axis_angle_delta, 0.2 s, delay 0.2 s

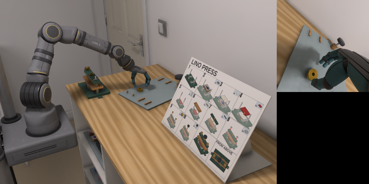R 564 97 995, 0 0 -100, 96 -27 0, 42, tips 12 12 104, 20 67 105, 5 67 105. Base. Camera -2 -1245 1652, 34 83 -43, 91 -41 -7

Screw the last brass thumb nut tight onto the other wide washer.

position: -0.2 0.2 -0.9; gripper: 4.3; thumb: 0.0 0.0 0.0; index: 0.0 0.0 0.0; middle: 0.0 0.1 0.0
base: 0.0 0.0 0.0
